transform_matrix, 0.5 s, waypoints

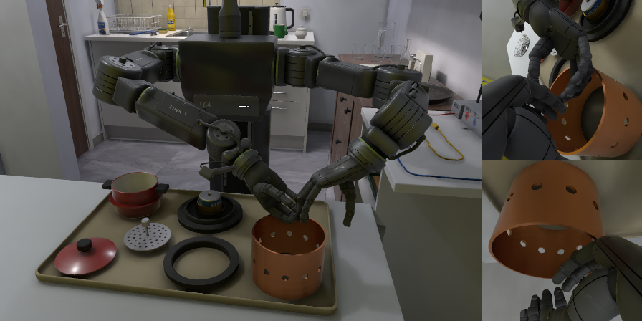R 592 207 142, 74 66 10, -21 37 -90, 26, tips 13 20 104, 18 58 105, 3 59 105, -10 59 102, -23 61 92. L 605 269 139, 24 -2 -97, 8 100 0, 58, tips 13 -4 105, 18 -75 105, 3 -75 105, -10 -75 102, -23 -77 91. Base. Camera 1182 211 503, -90 -14 -41, -16 99 0
right matrix: 0.634 -0.214 0.743 0.592 -0.651 0.371 0.662 0.207 -0.417 -0.904 0.096 0.142; gripper: 0.026; thumb: 0.013 0.020 0.104; index: 0.018 0.058 0.105; middle: 0.003 0.059 0.105; ring: -0.010 0.059 0.102; little: -0.023 0.061 0.092
left matrix: -0.967 0.084 0.242 0.605 0.081 0.996 -0.021 0.269 -0.243 -0.001 -0.970 0.139; gripper: 0.058; thumb: 0.013 -0.004 0.105; index: 0.018 -0.075 0.105; middle: 0.003 -0.075 0.105; ring: -0.010 -0.075 0.102; little: -0.023 -0.077 0.091
base: 0.000 0.000 0.000

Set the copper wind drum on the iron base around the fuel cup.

right matrix: -0.514 -0.364 0.777 0.597 -0.572 0.820 0.005 0.159 -0.638 -0.442 -0.630 0.138; thumb: 0.013 0.020 0.105; index: 0.018 0.059 0.105
left matrix: -0.967 0.084 0.241 0.605 0.081 0.996 -0.022 0.270 -0.242 -0.002 -0.970 0.138; gripper: 0.059; middle: 0.003 -0.074 0.105
